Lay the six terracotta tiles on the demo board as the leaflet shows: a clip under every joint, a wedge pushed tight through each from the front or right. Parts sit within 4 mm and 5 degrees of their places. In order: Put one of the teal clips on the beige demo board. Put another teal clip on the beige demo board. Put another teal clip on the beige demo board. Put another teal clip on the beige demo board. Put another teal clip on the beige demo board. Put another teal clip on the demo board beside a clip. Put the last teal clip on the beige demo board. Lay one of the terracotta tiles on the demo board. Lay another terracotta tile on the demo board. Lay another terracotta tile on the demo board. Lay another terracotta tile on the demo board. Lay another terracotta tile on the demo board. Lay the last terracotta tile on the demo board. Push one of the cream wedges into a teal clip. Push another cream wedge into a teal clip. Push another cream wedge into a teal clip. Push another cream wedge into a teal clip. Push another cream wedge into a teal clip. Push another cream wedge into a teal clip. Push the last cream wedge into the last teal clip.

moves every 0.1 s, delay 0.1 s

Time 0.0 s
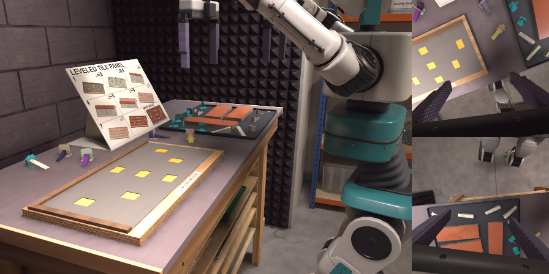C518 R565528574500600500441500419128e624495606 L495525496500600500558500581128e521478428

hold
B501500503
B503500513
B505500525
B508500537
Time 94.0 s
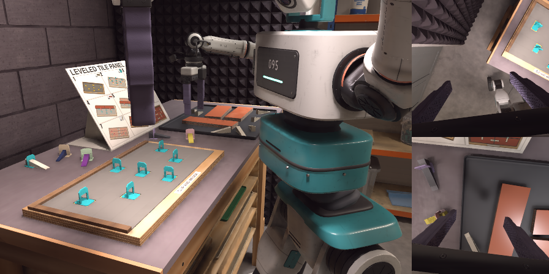C518 R491577573499600499541501591104e565522577 L478525353500600500476500597128e546477329

R519505536
R513512525
R508517515e508504498
R504515507
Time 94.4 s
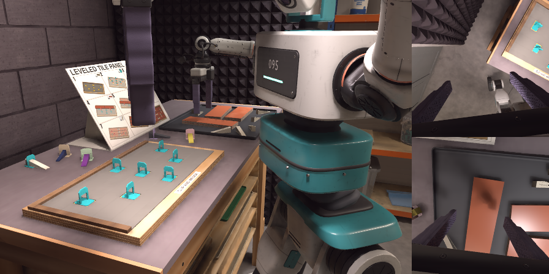C518 R497581585500600499542500591104e571522575 L478525353500600500476500597128e546477328

R501510502
hold
hold
hold
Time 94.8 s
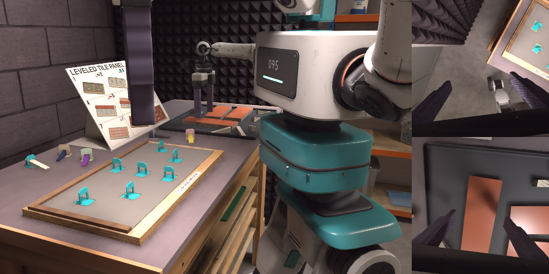C518 R497584586500600500542500591104e571522575 L478525353500600500476500597128e546477329

R500502500500500501482
R500504500500500501481
R499507499500500500500
R499510499
R500512500
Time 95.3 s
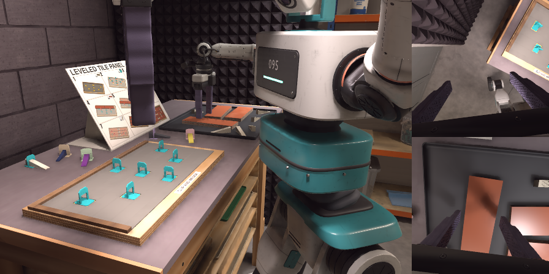C518 R497586585500600500542500591085e572522575 L478525353500600500476500597128e546477329

R500511500
R500508500
R500505500
hold
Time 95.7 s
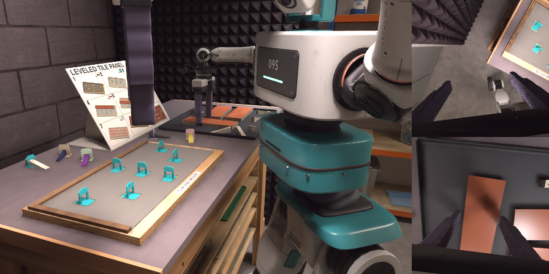C518 R497591585500600500542500591085e572523575 L478525353500600500476500597128e546477329

hold
R500500500500500500460
R500500500500500500460
R500500500500500500460
hold
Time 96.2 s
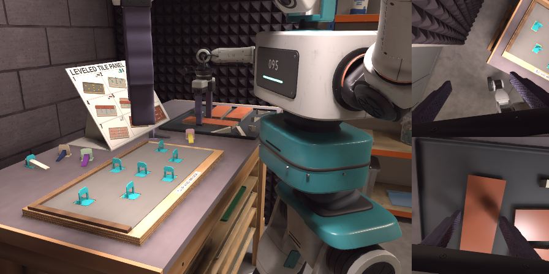C518 R497591585500600500542500591077e572523575 L478525353500600500476500597128e546477329

R500500500500500500460
R500500500500500500490
R500499500500500500490
R500496500500500500490
R500492500
R500484500e499502500
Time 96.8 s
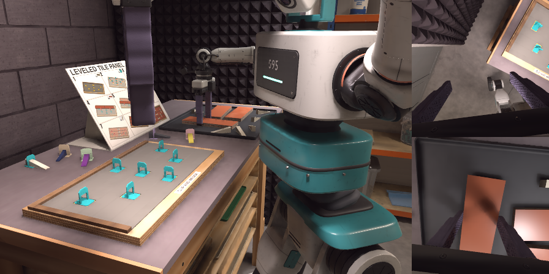C518 R497590586500600500542500591075e572522575 L478525353500600500476500597128e546477329

R500478500e500502501
R500475500
R500475500
R500482499
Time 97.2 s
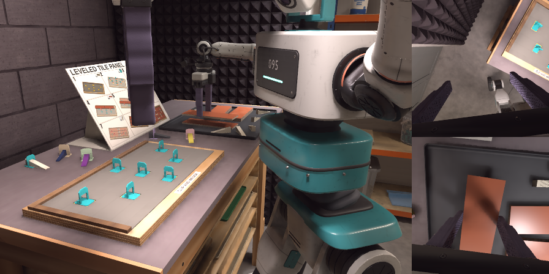C518 R497581586500600500542500591075e571522575 L478525353500600500476500597128e546477329

R500489499
R500495500
hold
hold
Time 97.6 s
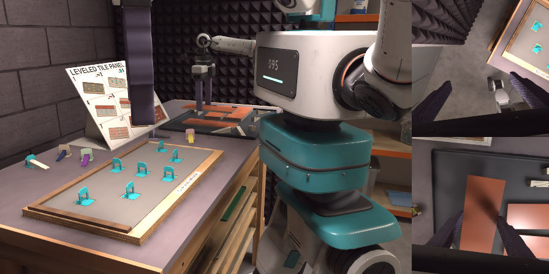C518 R497577585500600500542500591075e571521575 L478525353500600500476500597128e546477329

hold
R498499495500499500500
R495499488500497500500
R490498478500494500500
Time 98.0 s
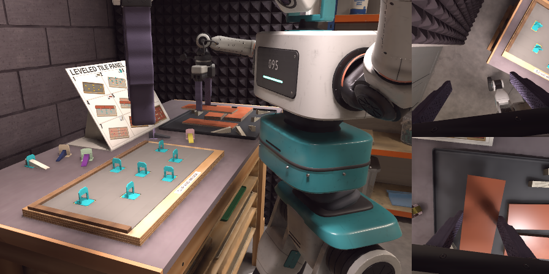C518 R496577583499600500540500592075e570521575 L478525353500600500476500597128e546477329

R486498468500491500500e488502504
R482499458500488500500e480504506
R479500451499486500500e473503506
R477499447499485500500
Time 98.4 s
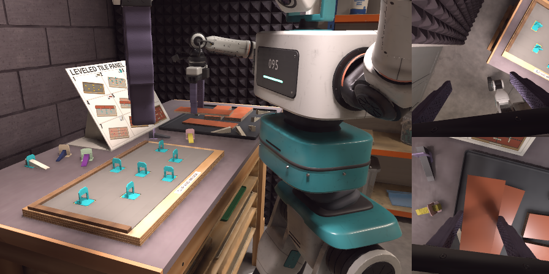C518 R488577565499600500524500597075e562522578 L478525353500600500476500597128e546477328

R477499446500484500500
R477499447500484500500
R477499447499485500500
R477499447499485500500
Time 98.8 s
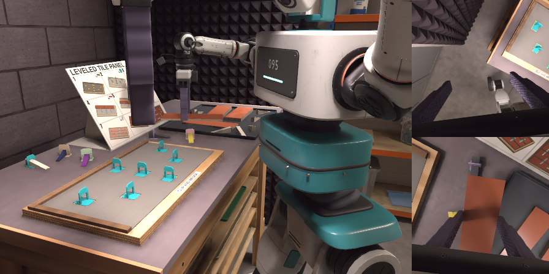C518 R477577542499600500500500600075e542521579 L478525353500600500476500597128e546477329

R477499447500485500500
R476499446500485501500
R476499446500485501500
R477499447500485500500
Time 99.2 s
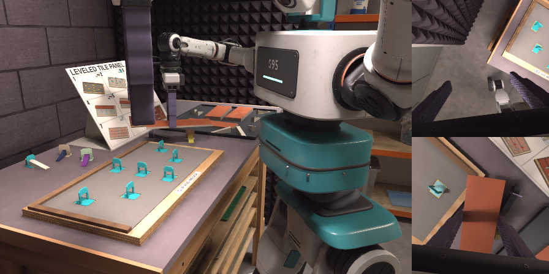C518 R467577518498600501476499597075e516522573 L478525353500600500476500597128e546477329

R477499447500485500500e447499471 Le501500500
R477499447500484501500
R476498447500484501500
R477499447500485500500
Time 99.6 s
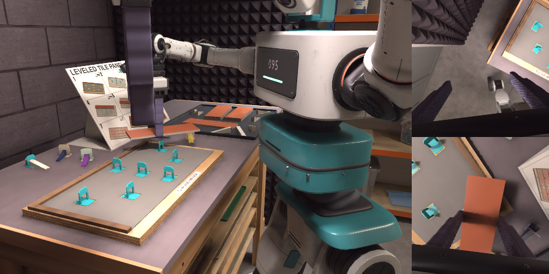C518 R456577494498600501453498588075e493522558 L478525353500600500476500597128e546477329

R477499447500485501500
R477499447500485501500
R477499447500485501500
R476499447500485501500
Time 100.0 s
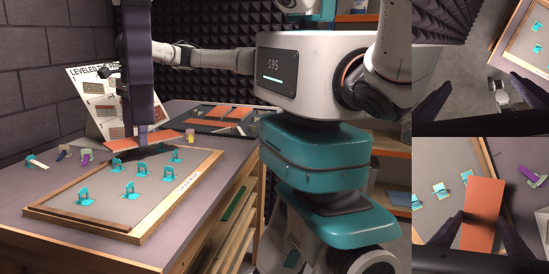C518 R446577470498600502434497575075e477522537 L478525353500600500476500597128e546477329

R476498447500484501500
R476498447500484501500
R476499447500485501500
R476499448500485501500
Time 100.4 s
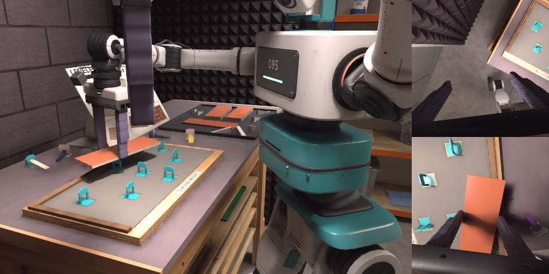C518 R435577446498600502418497557075e469521511 L478525353500600500476500597128e546477329

R476499450500486501500
R479498456500488501500
R483498465500490502500
R488499477499493502500
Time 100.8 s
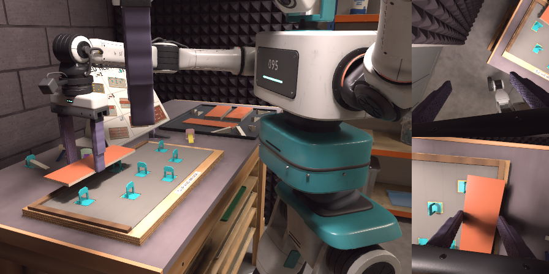C518 R427577426497600502409496540075e470519487 L478525353500600500476500597128e546477329

R492499487499496501500
R495499496
hold
hold
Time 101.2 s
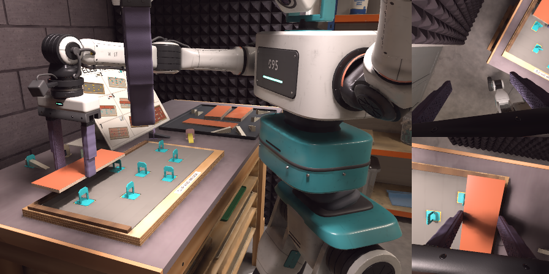C518 R424577423496600501407496537075e471518482 L478525353500600500476500597128e546477329

R500499500501500500500
hold
hold
hold
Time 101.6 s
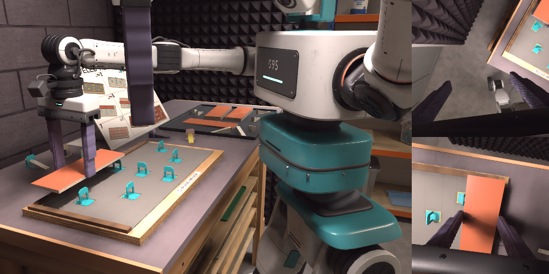C518 R424577422496600502407496537075e471518481 L478525353500600500476500597128e546477329

hold
R501501501
R501504501
R501509500500499499500
R501511500
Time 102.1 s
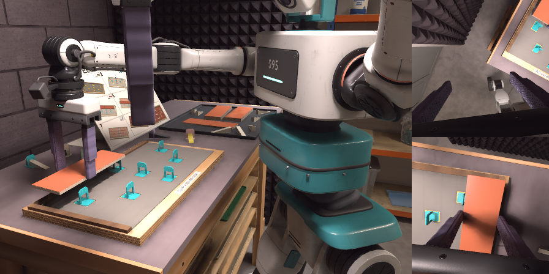C518 R425579423496600501407496536075e471519482 L478525353500600500476500597128e546477329

R502509500
R502505501
R502505501
R503506501
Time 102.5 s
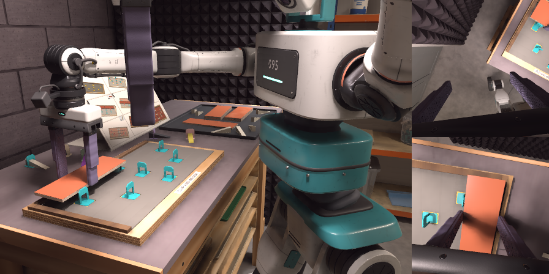C518 R425583423497600501407496536075e471521483 L478525353500600500476500597128e546477329

R503506501
R502505502
R501503501
R501503500
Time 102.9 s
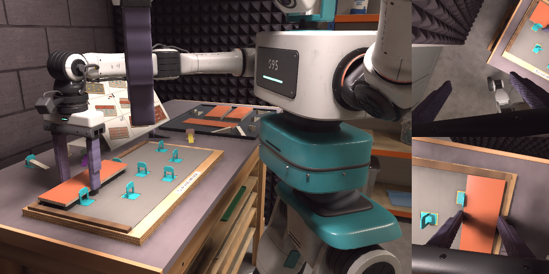C518 R426585423497600501407497536075e470523485 L478525353500600500476500597128e546477329

R500504500
R500505500
R500504500
R501502500
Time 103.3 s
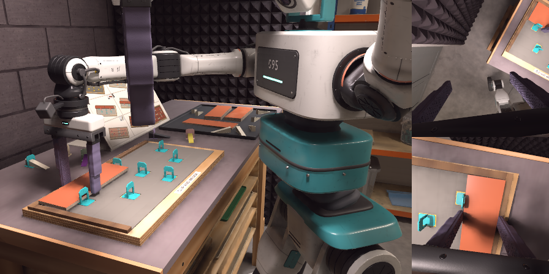C518 R426588423497600501407497536075e470524484 L478525353500600500476500597128e546477329

hold
hold
hold
R500500501500500500514
R500500500500500500511
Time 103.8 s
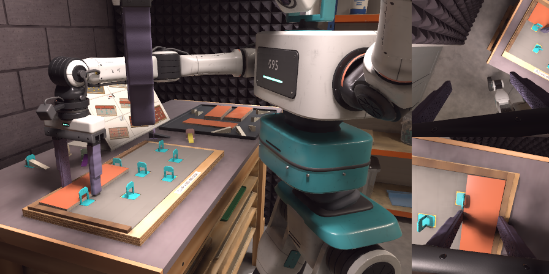C518 R426588423497600501407497536075e470524485 L478525353500600500476500597128e546477329

hold
R500499500
hold
hold
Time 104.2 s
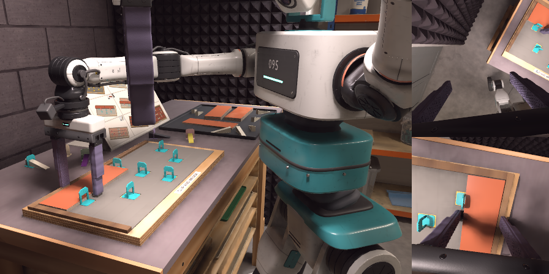C518 R426588423497600501407497536086e470524485 L478525353500600500476500597128e546477329

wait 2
R500495500
R500488500
R501479502
R503474507500500500506
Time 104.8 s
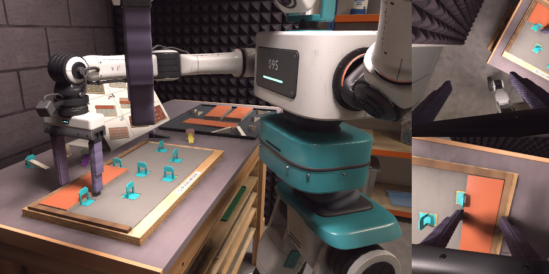C518 R426584424497600501407496536086e470522485 L478525353500600500476500597128e546477329

R508479516
R512487526500500500516
R517494538
R522499547500500499504
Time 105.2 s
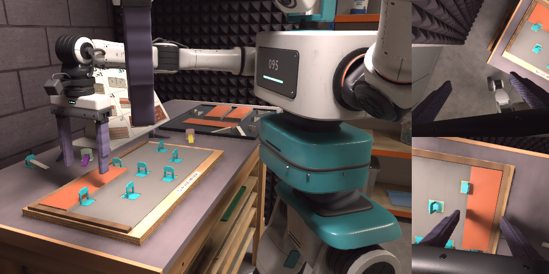C518 R430576432496600501407496536102e469519500 L478525353500600500476500597128e546477329

R525501552
R526500554
R526500555500501498500
R527501555
